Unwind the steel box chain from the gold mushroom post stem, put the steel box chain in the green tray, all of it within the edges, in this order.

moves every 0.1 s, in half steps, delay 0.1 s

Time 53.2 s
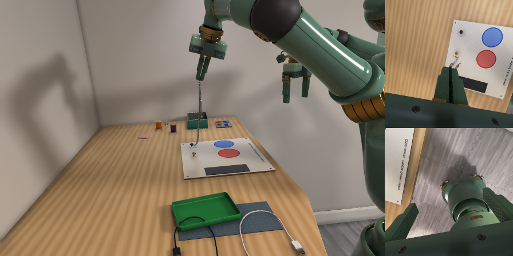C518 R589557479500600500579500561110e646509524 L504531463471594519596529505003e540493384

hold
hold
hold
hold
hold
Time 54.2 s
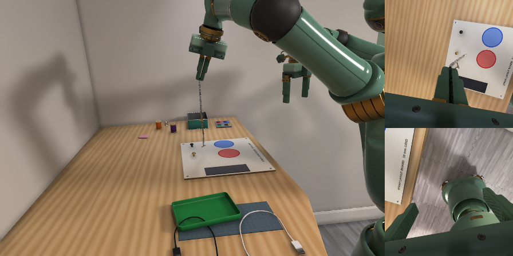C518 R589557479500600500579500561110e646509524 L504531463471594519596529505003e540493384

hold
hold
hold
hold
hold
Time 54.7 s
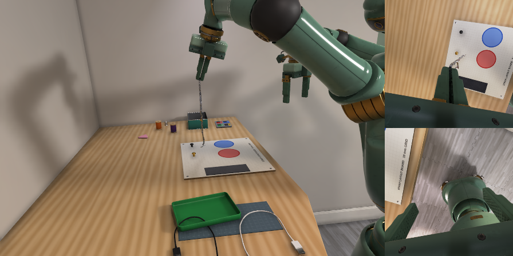C518 R589557479500600500579500561110e646509524 L504531463471594519596529505003e540493384

hold
hold
hold
hold
hold
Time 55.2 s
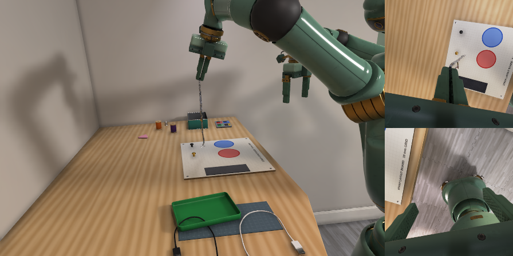C518 R589557479500600500579500561110e646509524 L504531463471594519596529505003e540493384

hold
hold
hold
hold
hold
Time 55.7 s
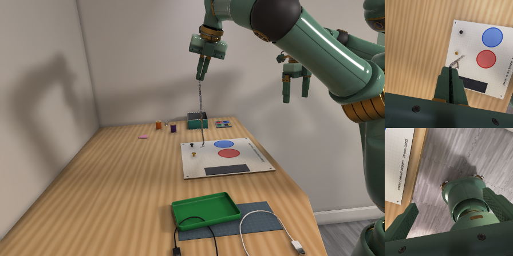C518 R589557479500600500579500561110e646509524 L504531463471594519596529505003e540493384

hold
hold
hold
hold
hold
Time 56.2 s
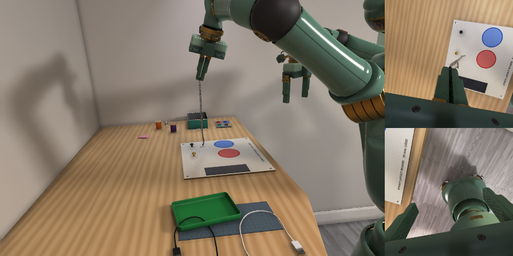C518 R589557479500600500579500561110e646509524 L504531463471594519596529505003e540493384

hold
hold
hold
hold
hold
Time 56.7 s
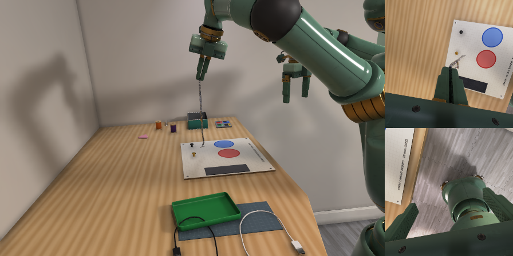C518 R589557479500600500579500561110e646509524 L504531463471594519596529505003e540493384

hold
hold
hold
hold
hold
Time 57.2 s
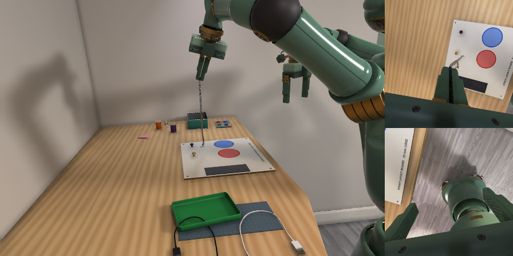C518 R589557479500600500579500561110e646509524 L504531463471594519596529505003e540493384

L504500479503486499500
L505500460504472500500
L505498446504466500500
L506498440504464497500
L506500422504464497500
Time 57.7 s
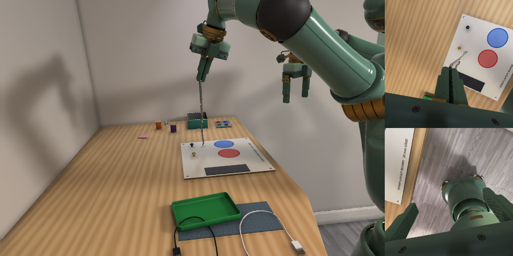C518 R589557479500600500579500561110e646509524 L504531455468593516593528525003e542493379

L508500405503466499500
L509498394505466498500e516534423
L507498394504466497500e517540426
L506500395502464496500
L508500396501464498500
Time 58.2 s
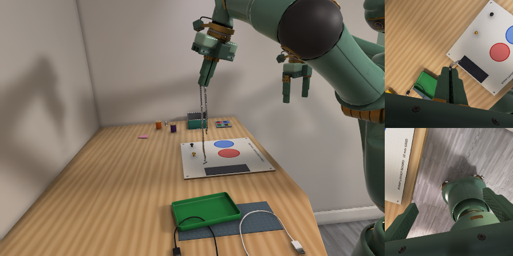C518 R589557479500600500579500561110e646509524 L505531426465593509579524557003e547502356

L509498394503464499500
L508498392503464499500
L508498392502464496500e550518445
L508498396502466496500
L507498411503464499500
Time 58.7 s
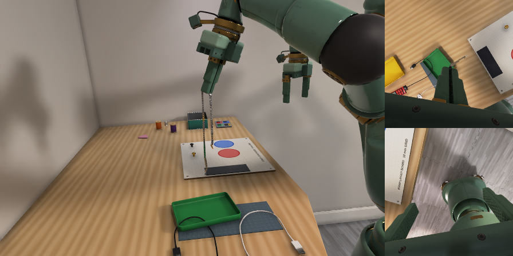C518 R589557479500600500579500561110e646509524 L506531398464593502557520580003e559509340

L507498429503464499500
L504498444504464497500
L503498454504468497500e530488490
L504498471501480498500e514494494
Le506498496
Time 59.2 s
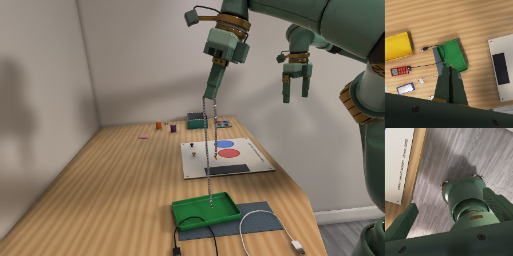C518 R589557479500600500579500561110e646509524 L507531384466594495532516593003e568507335

hold
hold
L500498500
hold
hold
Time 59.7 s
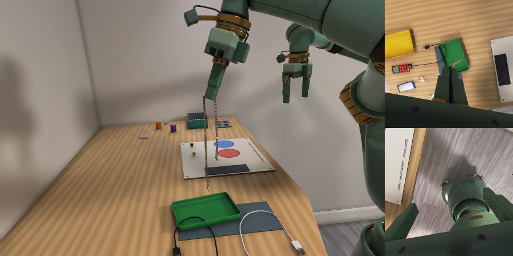C518 R589557479500600500579500561110e646509524 L507531384466594495532517593003e568506336

hold
hold
hold
hold
hold
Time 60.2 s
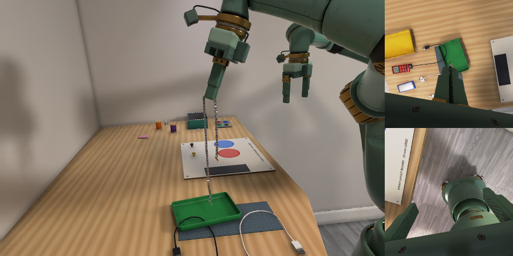C518 R589557479500600500579500561110e646509524 L507531384466594495532517593003e568507336

hold
hold
hold
hold
hold
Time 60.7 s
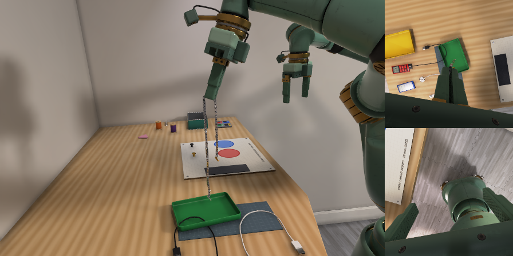C518 R589557479500600500579500561110e646509524 L507531384466594495532517593003e568507336

hold
L496534500
L487568498501500498500
L479582494502500496500
L472580493500500496500e479550492
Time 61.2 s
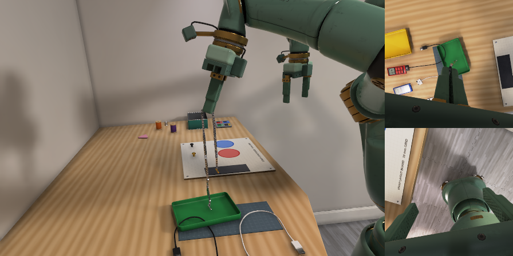C518 R589557479500600500579500561110e646509524 L505540384467594495532516593003e567511334

L471578494500500496500e478548495
L471578494500500496500e481540497
L479578494500500496500e485534499
L487580495501500494500
L498580499503500495500
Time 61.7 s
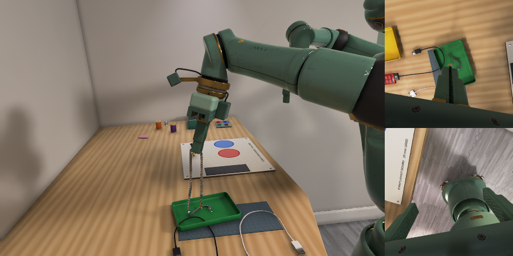C518 R589557479500600500579500561110e646509524 L498562382472596495532514594003e562522333

L510580503503500495500
L522580505501500494500e505516494
L530580506501500494500e505516494
L533578510502500492500e505510494
L532576507502500492500e501510498
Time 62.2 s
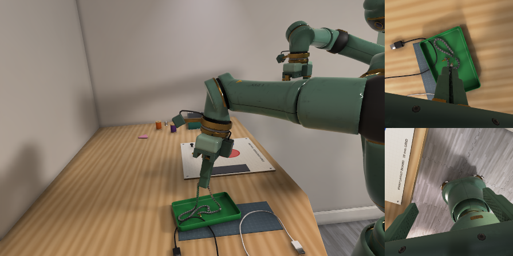C518 R589557479500600500579500561110e646509524 L502585383478597497533511594003e562527332

L526564506501500494500e498510499
L518548505502500496500
L510524503
hold
hold
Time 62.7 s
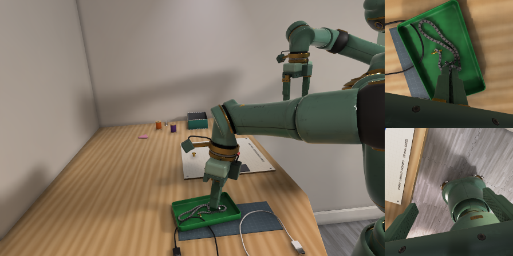C518 R589557479500600500579500561110e646509524 L507598384482598498533509594003e562529332

L501498498
hold
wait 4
L501500498499500497513
L504494497499500497517
L507472499
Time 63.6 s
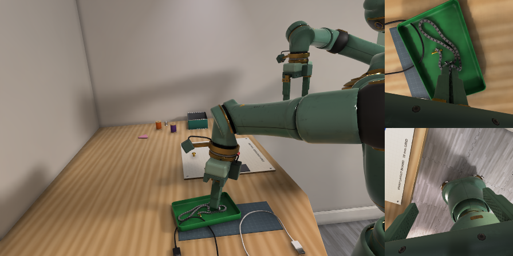C518 R590557479500600500579500561110e646509524 L507598384483598497533508594007e562529332

L511444501500500500520
L523420503e520482492
L538406506500500500520e527478491
L553404507e534468490
L559416507e535464493
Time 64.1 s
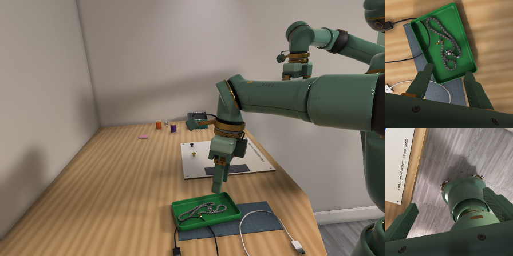C518 R589557479500600500579500561110e646509524 L512582385483598497533508594060e566525330

L540450505
L514482503
L502498501
hold
hold
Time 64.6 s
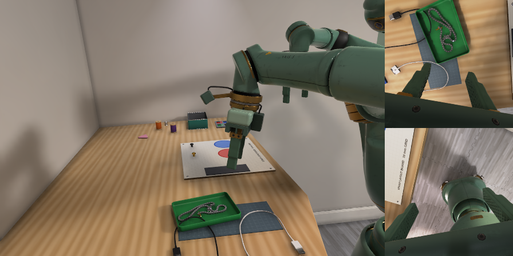C518 R589557479500600500579500561110e646509524 L520570386483598497534508594060e571520329

hold
L500500500
hold
hold
hold
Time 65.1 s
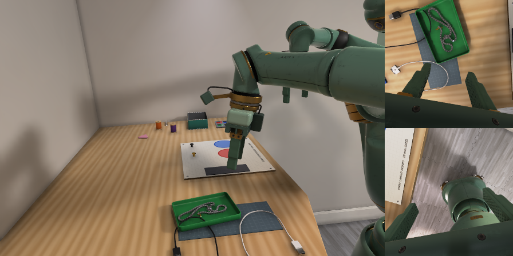C518 R589557479500600500579500561110e646509524 L520570386483599497534508594060e571520329

hold
hold
hold
hold
hold
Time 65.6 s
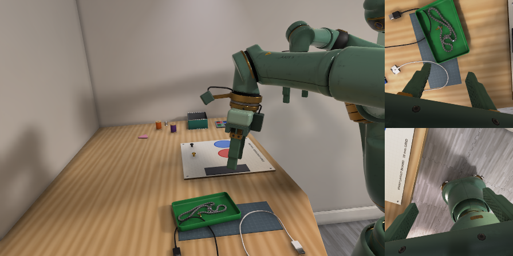C518 R589557479500600500579500561110e646509524 L520570386483599497534508594060e571519329

done
